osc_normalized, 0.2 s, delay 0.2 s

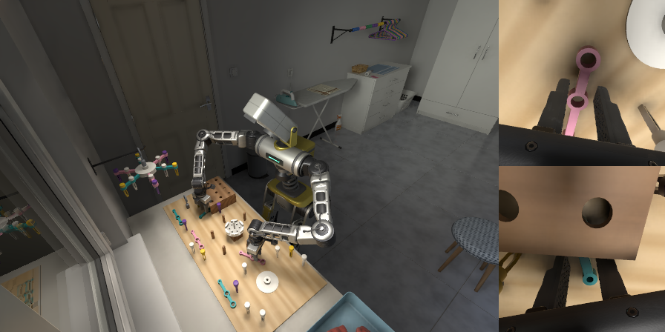R 407 -297 47, 0 0 -100, -18 98 0, 28. L 399 158 53, 0 -1 -100, 93 36 -1, 28. Base. Camera 855 687 1113, -52 -62 -59, -74 67 -6

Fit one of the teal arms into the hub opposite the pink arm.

[0.000, 0.000, 0.000, 0.000, 0.000, 0.000, 0.49, 0.000, -0.002, -0.005, 0.000, 0.000, 0.000, 0.49, 0.000, 0.000, 0.000]
